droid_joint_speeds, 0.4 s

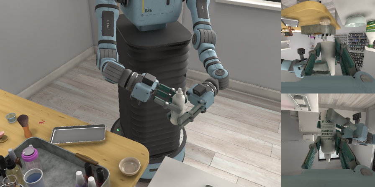R joints 40 11 74 66 -72 -54, 599 -109 192, 54 77 -34, -82 58 0, 37. L joints 52 -13 32 67 -56 -86, 600 -108 135, 38 -89 -26, 92 39 0, 39. Torso joints 281. Camera 1219 -423 721, -78 24 -58, 29 96 0

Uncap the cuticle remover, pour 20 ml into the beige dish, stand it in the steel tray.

[-0.01, 0.00, 0.00, 0.00, 0.01, -0.02, 0.54, -0.01, 0.00, 0.02, -0.01, 0.00, 0.01, 0.78, 0.000]
